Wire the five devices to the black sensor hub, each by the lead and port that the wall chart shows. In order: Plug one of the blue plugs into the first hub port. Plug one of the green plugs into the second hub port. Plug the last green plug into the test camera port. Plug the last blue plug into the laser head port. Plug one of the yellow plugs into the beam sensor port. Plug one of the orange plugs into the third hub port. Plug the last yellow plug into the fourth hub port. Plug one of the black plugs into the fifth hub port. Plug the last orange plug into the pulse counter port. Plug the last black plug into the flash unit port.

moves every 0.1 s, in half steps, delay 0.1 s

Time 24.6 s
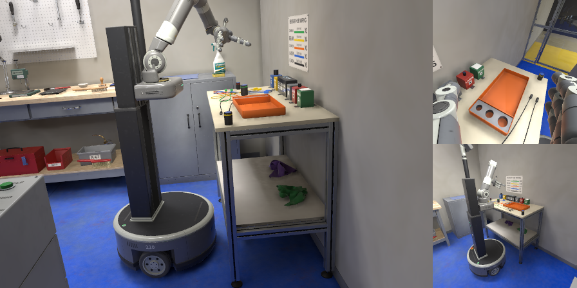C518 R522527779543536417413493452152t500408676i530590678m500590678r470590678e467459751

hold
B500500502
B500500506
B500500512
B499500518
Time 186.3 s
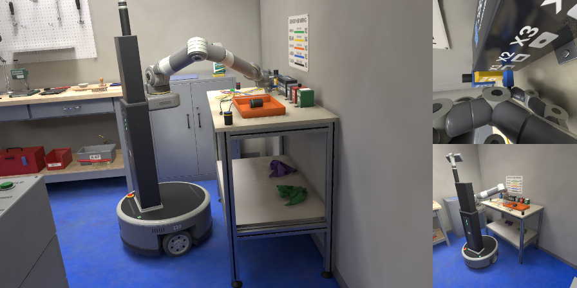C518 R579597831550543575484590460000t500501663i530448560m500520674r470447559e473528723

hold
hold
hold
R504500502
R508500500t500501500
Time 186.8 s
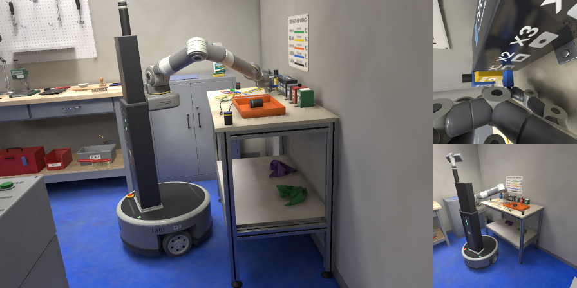C518 R579597831550543575484590460000t500500663i530448560m500519674r470447559e473528723

R510500499
R514498498
R517498498t500502496
R520500498t500500497
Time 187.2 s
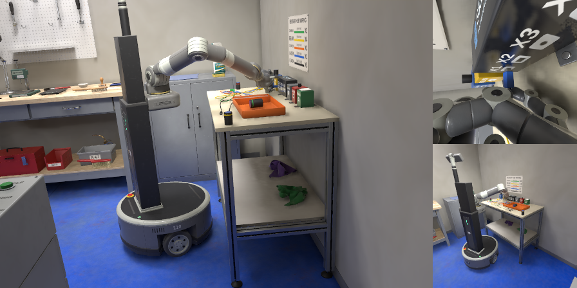C518 R580597831550543576483590460000t500501663i530448560m500519674r470447559e474528724

R521500497t500501497
R521498497t500501499
R518498499t500501500
R516498499t500500502
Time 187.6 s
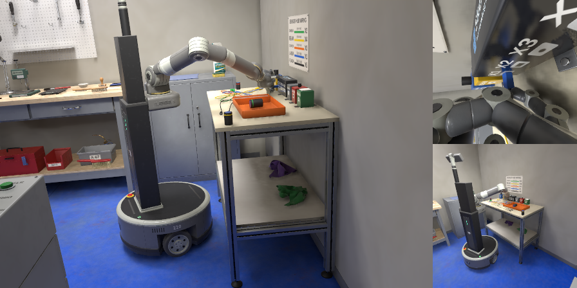C518 R582597830549543576483590460000t500501661i530448560m500520673r470447559e474528725

Rt500500502
hold
Rt500501499
Rt500501496
Rt500490505m500493496
Rt500483506m500495498
Rt500483506m500498503
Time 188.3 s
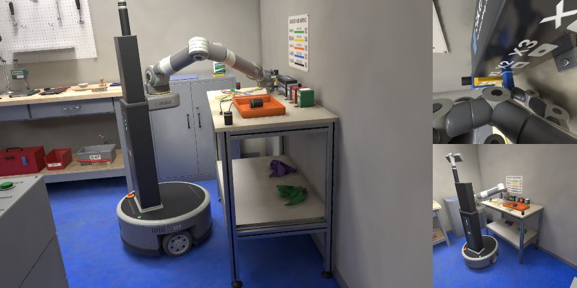C518 R582597830549543575483590460000t500500661i530448560m500520673r470447559e475528725

R515498502t500484505m500495502
Rt500485503m500495502
Rt500487503m500495502
Rt500495502
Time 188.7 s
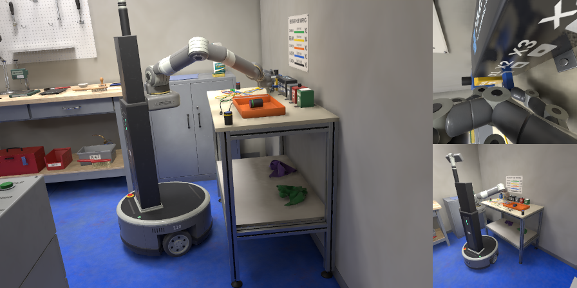C518 R582597830550543575482590460012t500485665i530448560m500520674r470447559e474528725

Rt500500502m500497503
Rt500502502m500499503
Rm500502503
Rt500501501m500505504
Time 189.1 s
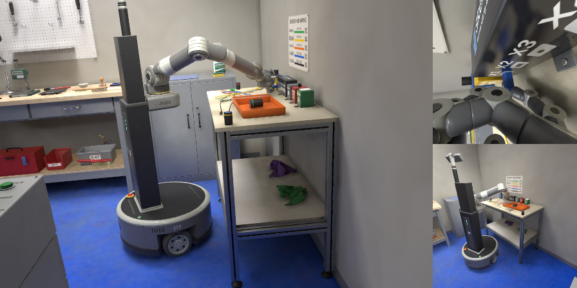C518 R582597830549543575482590460016t500480668i530448560m500520676r470447559e474528725

Rm500507504
Rm500508504
Rm500509503
hold
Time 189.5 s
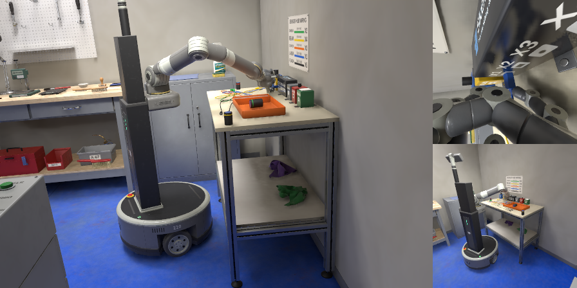C518 R582596830550543575482590460019t500481668i530448560m500524677r470447559e474527725

Rm500507502
Rm500504502
R513504502m500502501
R504500496m500499501
R493494490500500500500m500496501
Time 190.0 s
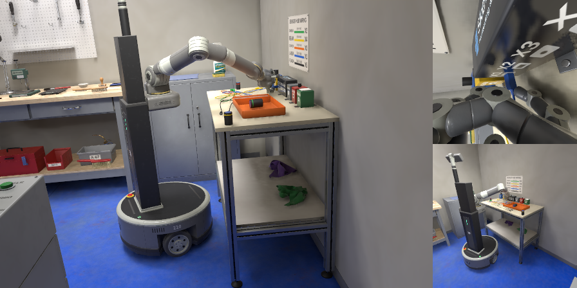C518 R582596830550543575483590460022t500481669i530448560m500526677r470447559e475527725

R487488482m500494501
R480482481m500493500
R471476478497496497500t500501499m500498500
R463472477493492493500t500502499m500501500
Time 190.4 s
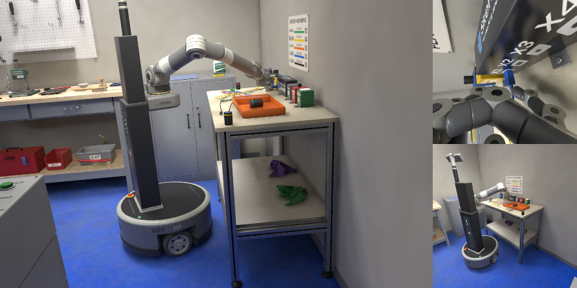C518 R579594827550543575482590460017t500481669i530448560m500521678r470447559e471525723

R448474497478478479500e465466492
R435478522462462465500t500501499m500502500
R435486538455450454500t500501499
R439492549454442450500
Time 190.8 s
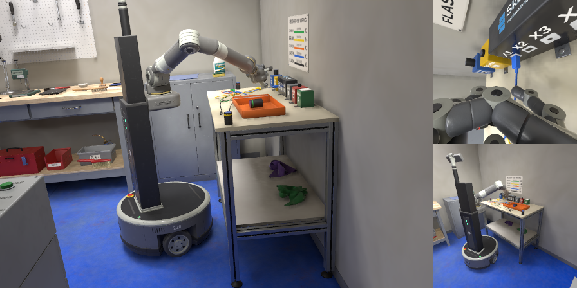C518 R568588826545548575504583444016t500483668i530448560m500522678r470447559e463516721

R444498552454438450500
R446498553458436452500
R444494552461434452500
R444496549464432452500
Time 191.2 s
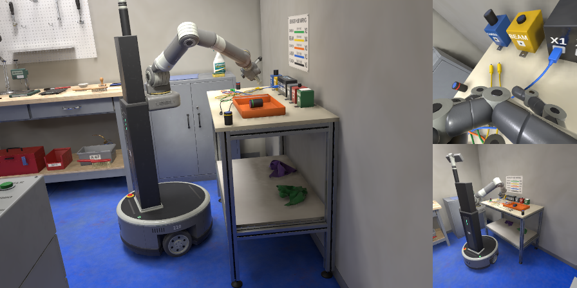C518 R555587837531559574560548436016t500483667i530448560m500523678r470447559e463509727

R444496552468430453500
R446496553471428454500
R444496554475426455500e525508518
R441498557479426457500e530514518
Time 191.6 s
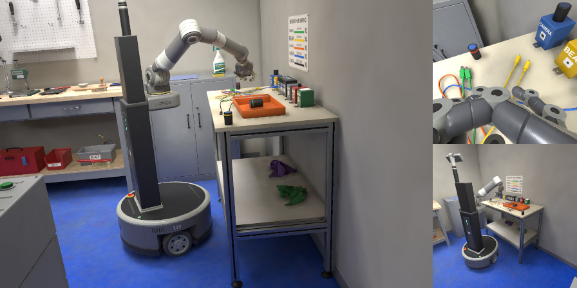C518 R542587848516569571596505473016t500483667i530448560m500523678r470447559e465507732

R447514555484440465500e532512522
R454530553490458477500e531510528
R467536541495476488500e526510525
R482532525e518508516
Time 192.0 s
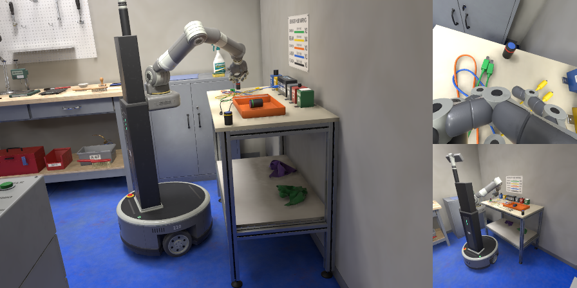C518 R530590860504575566595477520016t500483667i530448560m500523678r470447559e472509737

R491520511500500500500e510504507
hold
R500500500
hold
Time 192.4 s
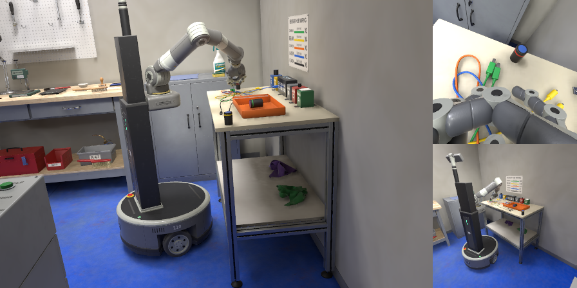C518 R527595864503575566594476524016t500483667i530448560m500523678r470447559e474510740

hold
R494504511499498501500
R489510524500496503500
R486518532498494504500
R483520532497492506500
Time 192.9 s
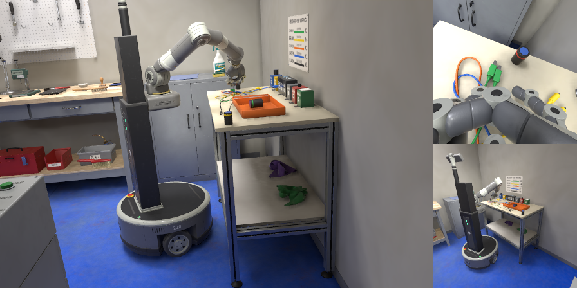C518 R526596866501575566594477525016t500483667i530448560m500523678r470447559e476511741

R485520528497490506500
R491522519498492504500
R495520513498494504500
R497516506499496501500
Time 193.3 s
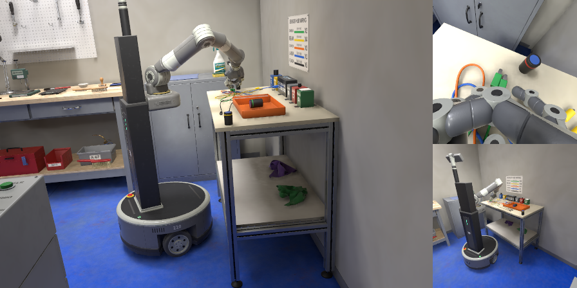C518 R523601872494576564593481532016t500483667i530448560m500523678r470447559e482514747

R497512503
R499510501t500500498
R504510502t500499497
R510510502t500497497
